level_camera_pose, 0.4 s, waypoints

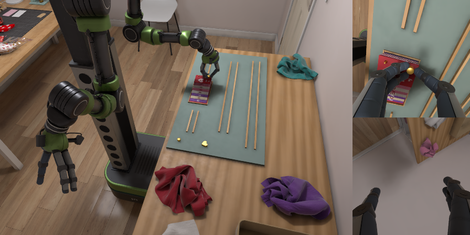R -358 630 340, -2 65 -76, 83 -41 -37, 126, tips 0 -75 146, 12 74 147, -12 74 147. L 147 911 1134, 0 100 0, 100 0 -5, 9, tips 0 14 146, 12 -12 147, -12 -12 147. Base. Camera 985, -3 74 67, 100 4 0
R410657335498565424583459463126t500500500i500500500m500500500 L537728533500600500600500495009t500500500i500500500m500500500 B500500500

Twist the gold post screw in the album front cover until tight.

R411658335498566425583459462126 L537728534500600500562500579020t500505500i500495500m500494500 B500501500
